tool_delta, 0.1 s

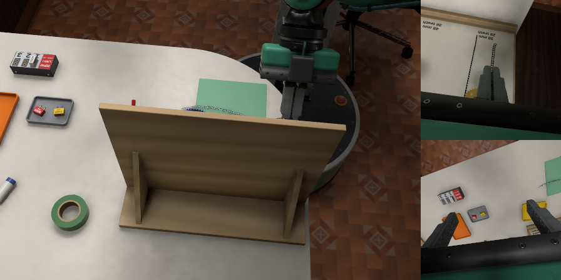R -204 443 612, 0 100 0, 97 0 -23, 110. L 137 547 362, -6 78 -62, 99 0 -10, 1. Camera 713, 2 86 52, 100 -2 0

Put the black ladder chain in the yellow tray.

R500500500500500500500 L483498455500500500499
